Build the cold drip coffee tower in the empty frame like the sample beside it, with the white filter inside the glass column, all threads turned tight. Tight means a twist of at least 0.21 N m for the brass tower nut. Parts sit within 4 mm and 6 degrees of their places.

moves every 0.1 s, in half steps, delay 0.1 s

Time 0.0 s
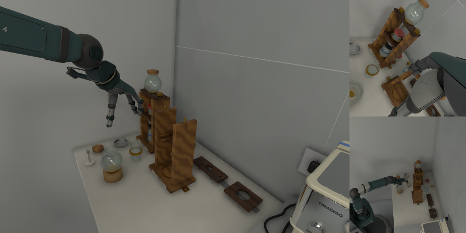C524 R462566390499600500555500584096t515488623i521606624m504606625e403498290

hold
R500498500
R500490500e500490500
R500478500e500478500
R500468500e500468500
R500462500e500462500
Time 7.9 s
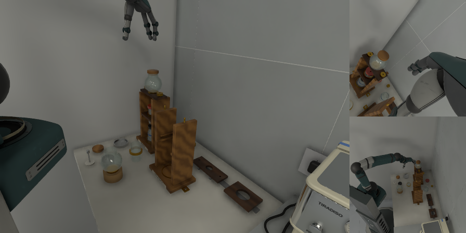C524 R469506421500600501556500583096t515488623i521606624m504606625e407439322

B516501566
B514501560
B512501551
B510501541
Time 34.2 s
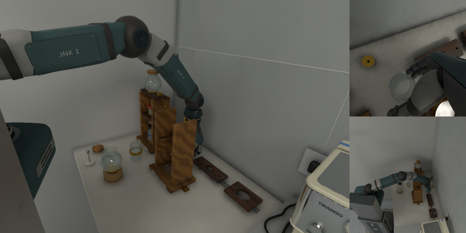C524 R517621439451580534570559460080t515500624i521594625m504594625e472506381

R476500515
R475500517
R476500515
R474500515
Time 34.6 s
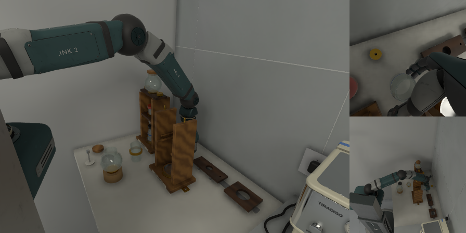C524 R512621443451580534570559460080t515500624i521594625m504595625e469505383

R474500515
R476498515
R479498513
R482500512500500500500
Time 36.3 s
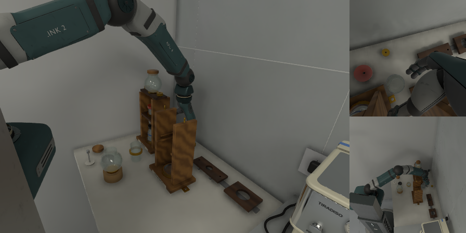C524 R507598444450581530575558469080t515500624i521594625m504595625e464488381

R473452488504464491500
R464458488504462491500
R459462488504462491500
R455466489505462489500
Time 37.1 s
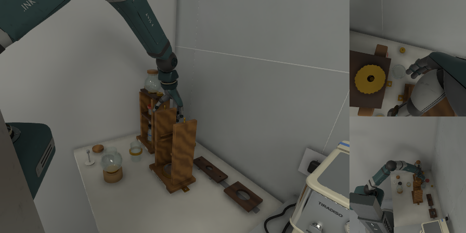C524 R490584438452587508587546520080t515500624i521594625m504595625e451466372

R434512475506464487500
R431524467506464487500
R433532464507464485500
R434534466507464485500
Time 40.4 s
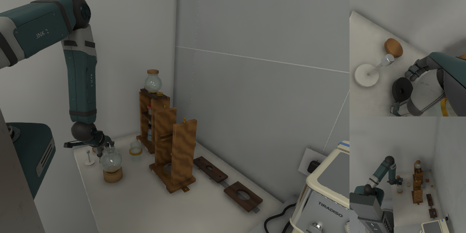C524 R431631424513599505504495600062t515509624i521585625m504586625e428492400

Rt500504500i500495500m500495500
Rt500504500i500495500m500495500
Rt500504500i500495500m500495500
Rt500504500i500495500m500495500
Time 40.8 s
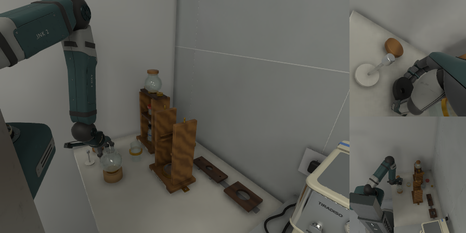C524 R431631424513599505504495600050t515514624i521579625m504579625e428492400

Rt500499500i500495500m500495500
Rt500503500i500498500m500499500
Rt500508499i500497499m500499499
Rt501513499i500496499
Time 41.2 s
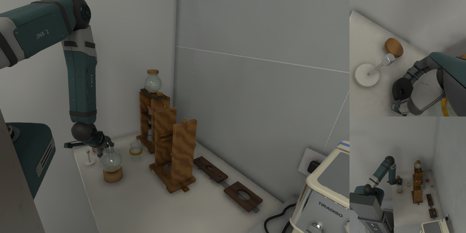C524 R431631424513599505504495600048t515513624i521576626m504576626e428492400

Ri500495499m500498499
Rt501511499i500493499m500496499
R500498500m500495499
R500486500
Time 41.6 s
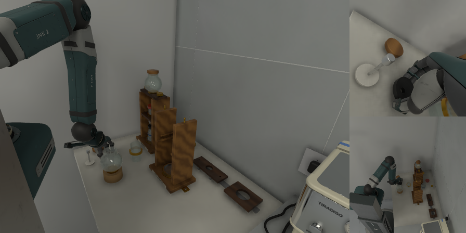C524 R431631424513599505504495600046t515516624i521576625m504577625e428492400

R501472498
R504460500
R512450503498502499500
R530442507498508499500
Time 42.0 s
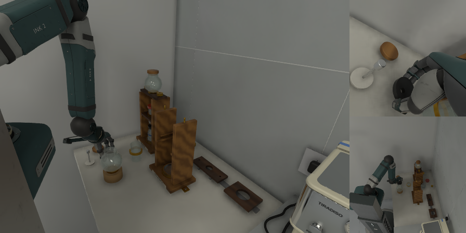C524 R432624424513599504505495600046t515516624i521576625m504577625e428484397

R549438509499512502500
R562436503499516502500
R570436494499520502500
R574444481500520500500
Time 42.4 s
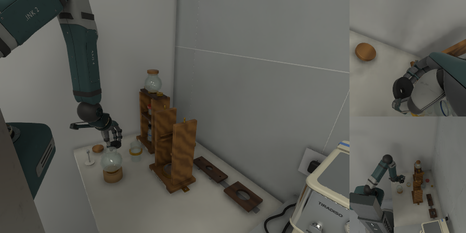C524 R441612425513599503514496599046t515516624i521576625m504577625e432474390

R574456467500522500500
R569470454500522500500
R565482443500522500500
R553494436500520500500
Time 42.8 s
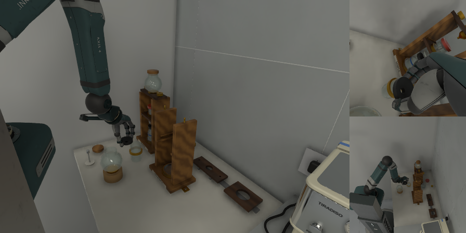C524 R457604416512599501531495595046t515516624i521576625m504577625e440465378

R538504434500518500500
R525508443500514500500
R516508459500510500500
R510504478
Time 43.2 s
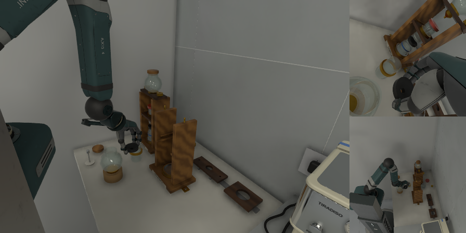C524 R462605405512599500541495591046t515516624i521576625m504577625e446465375

hold
hold
R503500499500500500500
B501500500
R500500500 B508500500
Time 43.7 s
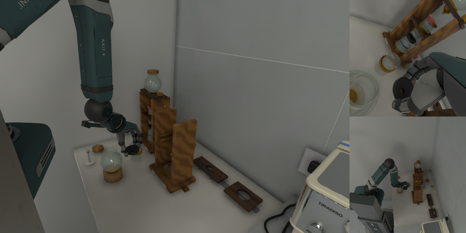C524 R463605404512599499542495591046t515516624i521576625m504577625e447465375

B520500500
B535500500
B548500500
B557500500
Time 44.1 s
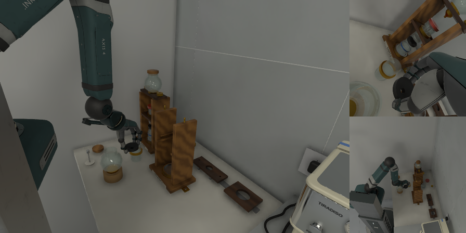C524 R460605413512599500542495591046t515516624i521576625m504577625e443465387

B562500500
B563500500
B561500500
B554500500
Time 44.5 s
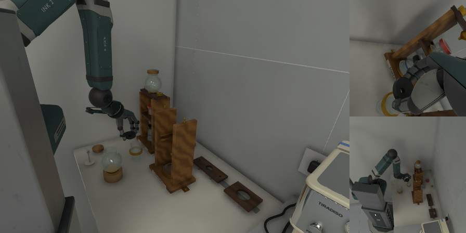C524 R453605438512599499542495591046t515516624i521576625m504577625e436465412

B543500500
B530500500
B515500500
hold
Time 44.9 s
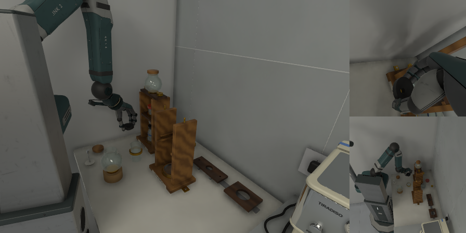C524 R448605453513599499542496591046t515516624i521576625m504577625e432465424

hold
hold
hold
hold
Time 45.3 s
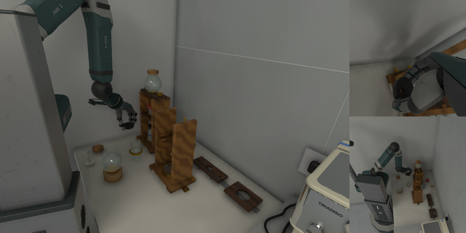C524 R448605454512599499542495591046t515516624i521576625m504577625e432465425

hold
R507502490497504501500
R515504476494508504500
R528504458490516507500
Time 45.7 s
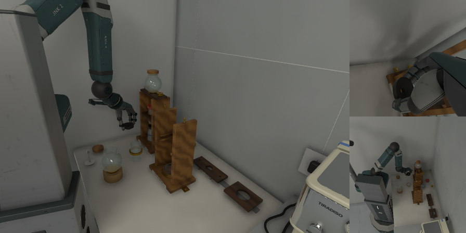C524 R449605453512599498543497590046t515516624i521576625m504577625e433465424

R541506442489522510500
R557504427490528509500
R568500421492532508500
R575498424497534503500
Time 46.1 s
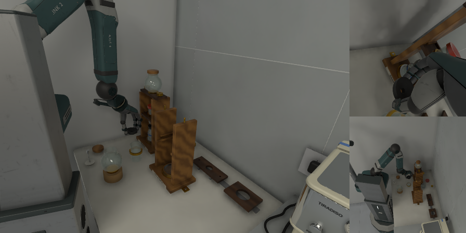C524 R458606440505599490558506581046t515516624i521576625m504577625e440463415

R579498436501532498500
R580502457504526495500
R581504479506518492500
R584506507504510491500
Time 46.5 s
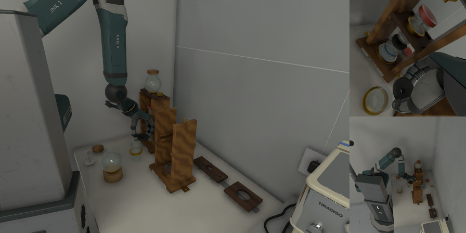C524 R473606430503600491573504568046t515516624i521576625m504577625e448465408

R587508530504504491500
R586510547503500493500
R582510552503498493500
R576508551501496494500
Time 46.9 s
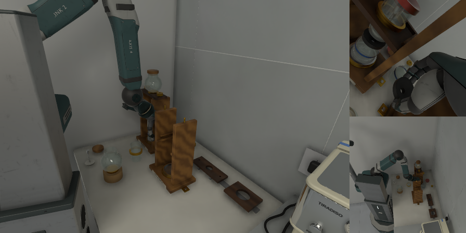C524 R491608437508599493575498566046t515516624i521576625m504577625e453470409

R569508546501496494500
R554506537
R535504524502500496500
R517502512
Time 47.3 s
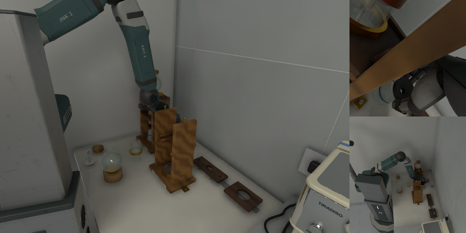C524 R504610445511599494574496567046t515516624i521576625m504577625e456475411

R505500504
R500500500
hold
hold
hold
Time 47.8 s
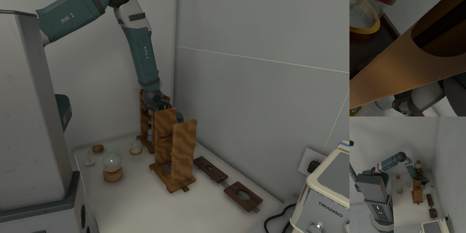C524 R505610446512599494574495567046t515516624i521576625m504577625e456475411

R497506501
R495512502
R497518503500498500500
R499522502
R500520500500500500500
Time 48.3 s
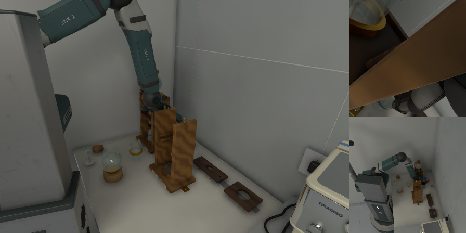C524 R505613447512599494573495568046t515516624i521576625m504577625e458478413

R500516500
R500508500
hold
hold
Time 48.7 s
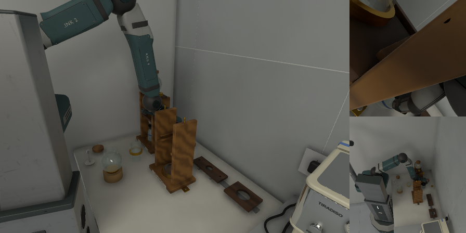C524 R505616447512599494574495568046t515516624i521576625m504577625e459480413

Rt500506500i499496500m500498500
Rt500499500i500499500m500499500
Rt500498500i500502500m500502500
Rt500496500i500504500m500504500
Rt500491500i500511500m500511500
Rt500487500i500514500m500514500
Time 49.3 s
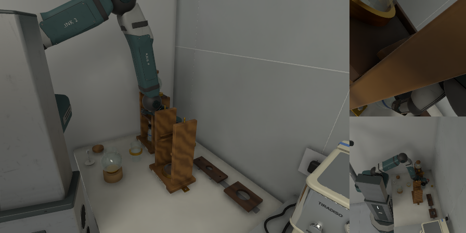C524 R505616447512599494574495568052t515513625i521579625m504580625e459480413

Rt500490500m500511500
Rm500505500
hold
hold
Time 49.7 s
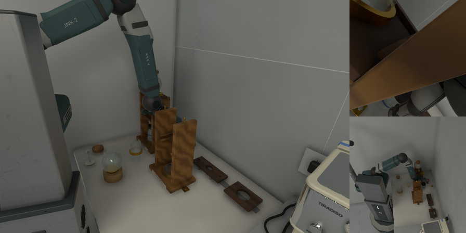C524 R505616447512599494574495568076t515501625i521592625m504592625e459480413

R500508500501500498500
R498520499502500496500
R498538499502500495500
R498552499
R498552499502500496500
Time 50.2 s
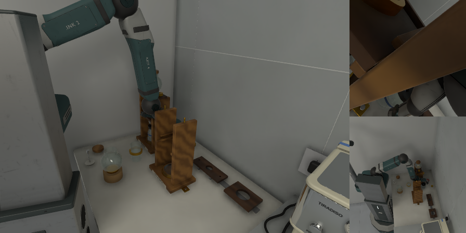C524 R505621446515599496573492568076t515501625i521592625m504592625e462487415

R500540500
R500524500
hold
hold
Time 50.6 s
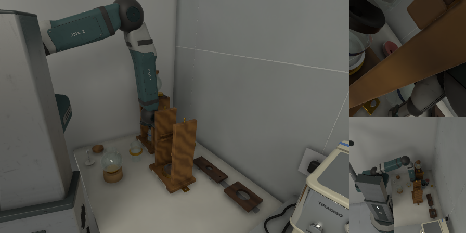C524 R505628446516599496573491568076t515501625i521592625m504592625e464492416

hold
Rt500504500i500495500m500495500
hold
Ri500495500m500495500
Rt500503500i500495500m500495500
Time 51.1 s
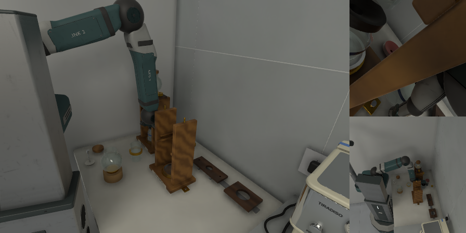C524 R505628447516599496573491568070t515504625i521588625m504588625e464492416

Rt500503500i500495500m500495500
Rt500504500i500495500m500495500
Ri500495500m500495500
Rt500504500i500495500m500495500
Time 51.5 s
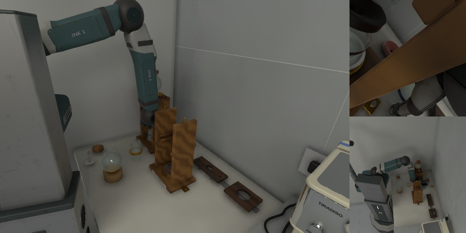C524 R505628447516599496573491568060t515508625i521582625m504582625e464492416

Rt500504500i500495500m500495500
Rt500504500i500495500m500495500
Rt500501500i500499500m500499500
Rt500507499i500497499m500499499
Rt501512499i500494499m500497499
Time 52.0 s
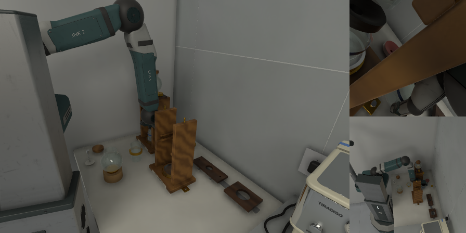C524 R505628446516599496573491568053t515510624i521578625m504578625e464492416

Rt501514499i500492499m500496499
Rt501514499i500490499m500494499
Rm500493499
hold
Rt500514499i499491499
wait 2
R500496500
R500486500e500484500
R500468500e500468500
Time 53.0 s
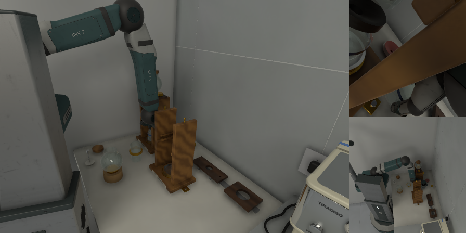C524 R505628447516599496573491568052t515510624i521577625m503577625e463491416

R500454500e498454499
R500446500e496448498
R500448500e496448498
R500454500e498454499
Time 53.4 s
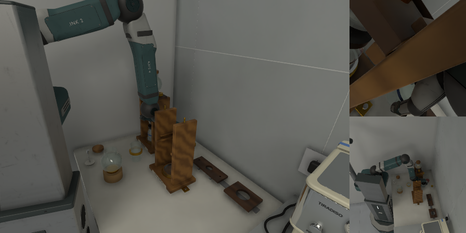C524 R505618447516599496573491568052t515510624i521577625m503577625e463481416

R500462500e500460500
R500460500e500460500
R500460500e500460500
R500460500e500460500
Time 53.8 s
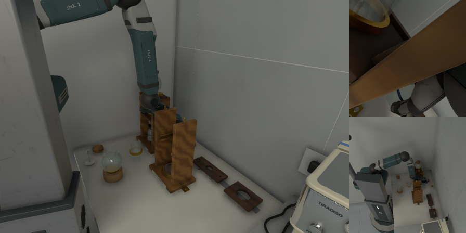C524 R505610446516599496573491568052t515510624i521577625m503577625e463472416

R500464500e502464501
R500476500e505474502
hold
hold
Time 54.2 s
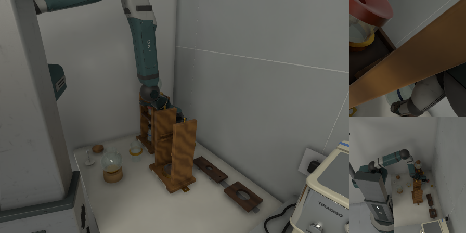C524 R505604447516599496573491568052t515510624i521577625m503577625e464467416

hold
hold
hold
R490496493
